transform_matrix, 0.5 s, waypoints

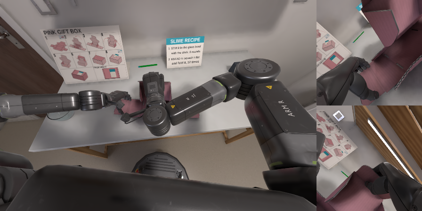R 427 72 980, 72 3 -69, 66 27 70, 0, tips 18 45 123, 23 58 126, 4 54 127, -13 52 121, -27 50 109. L 394 227 817, 1 -10 -99, -99 16 -2, 79, tips 14 0 124, 21 -93 125, 4 -96 125, -12 -93 121, -27 -95 107. Base. Head 6 54. Camera 98 8 1325, 53 6 -85, 10 -99 -1
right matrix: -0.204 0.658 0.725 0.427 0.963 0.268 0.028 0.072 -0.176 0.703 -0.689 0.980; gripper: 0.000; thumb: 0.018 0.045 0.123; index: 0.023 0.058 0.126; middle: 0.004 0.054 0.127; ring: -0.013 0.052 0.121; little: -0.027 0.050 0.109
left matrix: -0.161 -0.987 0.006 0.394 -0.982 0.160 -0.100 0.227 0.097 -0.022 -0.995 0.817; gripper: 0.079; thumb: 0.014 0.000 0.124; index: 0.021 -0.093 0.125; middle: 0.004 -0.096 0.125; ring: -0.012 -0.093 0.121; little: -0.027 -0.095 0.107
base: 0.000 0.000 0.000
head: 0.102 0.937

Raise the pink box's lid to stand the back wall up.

right matrix: -0.212 0.660 0.720 0.427 0.960 0.279 0.027 0.072 -0.183 0.697 -0.693 0.950; thumb: 0.018 0.075 0.105; index: 0.020 0.039 0.118; middle: 0.004 0.045 0.122; ring: -0.013 0.050 0.121; little: -0.027 0.049 0.108
left matrix: -0.160 -0.987 -0.005 0.393 -0.965 0.158 -0.210 0.228 0.209 -0.029 -0.978 0.800; gripper: 0.063; thumb: 0.017 -0.007 0.125; index: 0.021 -0.091 0.125; middle: 0.005 -0.097 0.126; ring: -0.012 -0.094 0.121
head: 0.102 0.934
